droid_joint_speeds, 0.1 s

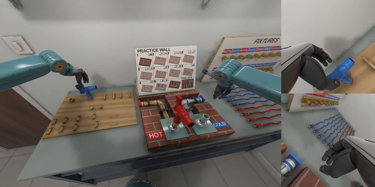R joints 87 58 -80 92 48 -101 103, 540 -447 122, 0 0 -100, 28 -96 0, 11, tips 16 34 124, 24 60 125, 7 60 125. L joints 101 54 -96 84 67 -59 46, 630 355 147, 0 0 -100, -99 -14 0, 48, tips 15 -15 124, 24 -78 125, 6 -79 125. Torso joints 298. Base. Head 0 43. Camera 155 0 508, 73 0 -68, 0 -100 0

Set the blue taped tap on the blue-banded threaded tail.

[0.00, -0.01, 0.00, -0.01, 0.00, 0.01, 0.00, 0.88, 0.000, 0.000, 0.000, 0.000, 0.000, 0.000, 0.000, 0.000, 0.000, 0.02, -0.01, 0.00, 0.00, 0.01, -0.04, -0.01, 0.49, 0.000, 0.000, 0.000, 0.000, 0.000, 0.000, 0.000, 0.000, 0.000, 0.000, 0.000, 0.000, 0.00, 0.00, 0.00]
